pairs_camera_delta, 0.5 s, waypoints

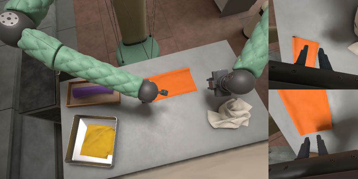R 53 7 785, 1 0 100, 14 99 0, 21. L 374 -28 724, 2 -1 100, 14 99 1, 30. Base. Camera 830, -10 -35 -93

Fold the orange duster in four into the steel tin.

R: position x=+2 y=-7 z=-2 rotation rx=-6.5 ry=+2.0 rz=+0.0 | L: position x=+12 y=-9 z=-24 rotation rx=-5.4 ry=+1.3 rz=+0.1 | base forward=+0 left=+0 turn_left=+0.0
